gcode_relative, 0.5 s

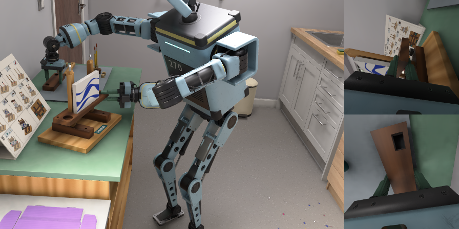R 481 -615 25, 0 0 -100, 76 -64 0, 60. L 447 -141 118, 89 -46 0, 0 0 -100, 20. Base. Camera 1156 1114 765, -60 -66 -45, -77 64 8

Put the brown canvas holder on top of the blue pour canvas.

T1 G91 G1 X2.0 Y2.6 Z31.1 A0.0 B0.0 C0.0 S49.7
T2 G91 G1 X0.0 Y0.0 Z0.0 A0.0 B0.0 C0.0 S13.8
